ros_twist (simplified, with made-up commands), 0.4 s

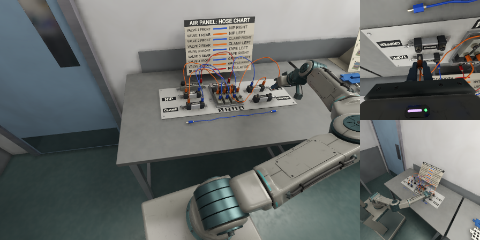R 505 -572 109, 57 -10 -81, 16 99 -1, 13. Base. Camera -3 127 657, 61 -19 -77, -30 -96 0

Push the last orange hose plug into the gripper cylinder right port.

twist: {linear: {x: 0.000, y: 0.000, z: -0.004}, angular: {x: 0.00, y: 0.00, z: 0.00}}
gripper: {position: 0.000}
cmd_vel: {linear: {x: 0.000, y: 0.000}, angular: {z: 0.000}}
